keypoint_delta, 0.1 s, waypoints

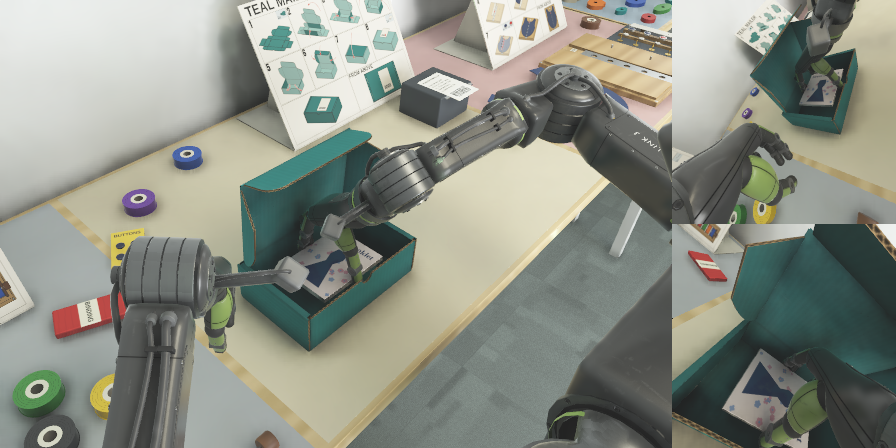R 0 613 641, -1 100 1, -71 -1 70, 95, tips 15 -9 124, 23 101 126, 6 101 125, -10 43 56, -22 42 51. L -129 541 441, 1 100 -1, 11 -1 -99, 21, tips 15 -29 124, 24 -65 126, 6 -65 125, -10 -40 66, -21 -40 59. Base. Camera 669, 1 65 76, 100 -2 0

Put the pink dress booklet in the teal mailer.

R499523501489500511510499490t499519503i500490502m500487501r500499500l501499500 L499500499502501497501500506t500500500i500500500m500499501r500499499l499500499 B500500500
